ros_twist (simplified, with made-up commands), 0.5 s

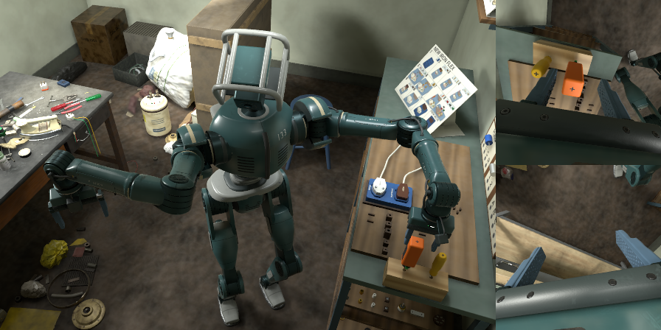R 164 -571 345, 0 0 -100, 0 100 0, 110. L 544 321 274, 1 0 -100, -64 -77 -1, 64. Base. Camera 1017 -387 1253, -68 25 -69, 35 94 0

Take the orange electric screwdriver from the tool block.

right_twist: {linear: {x: 0.000, y: 0.000, z: 0.000}, angular: {x: 0.00, y: 0.00, z: 0.00}}
right_gripper: {position: 0.110}
left_twist: {linear: {x: -0.036, y: 0.038, z: -0.046}, angular: {x: 0.00, y: 0.00, z: 0.00}}
left_gripper: {position: 0.064}
cmd_vel: {linear: {x: 0.000, y: 0.000}, angular: {z: 0.000}}
